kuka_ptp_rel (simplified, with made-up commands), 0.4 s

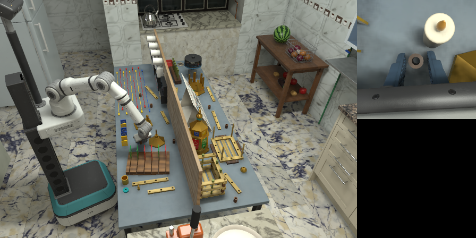R joints 48 64 84 21 56 24, 461 -348 21, -2 46 -89, 100 4 0, 32. Torso joints 600. Base. Camera 22 -1674 1369, 37 67 -64, 88 -48 0

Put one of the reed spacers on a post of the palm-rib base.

PTP_REL {A1 0.01, A2 0.00, A3 0.03, A4 0.06, A5 -0.06, A6 0.04}
GRIP(12.0)
